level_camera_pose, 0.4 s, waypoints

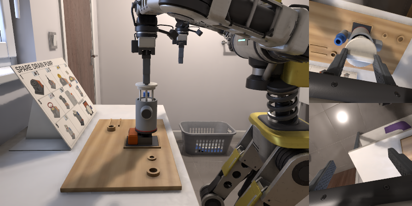R 132 70 1111, 0 100 0, -9 0 -100, 110. L -23 100 681, 0 100 0, 5 0 -100, 53. Base. Camera 1130, 1 26 97, 100 -2 0
R533518528500600500491500400110 L494525420500600500505500400053 B500500500

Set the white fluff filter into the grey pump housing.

L494534420500600500504500400040
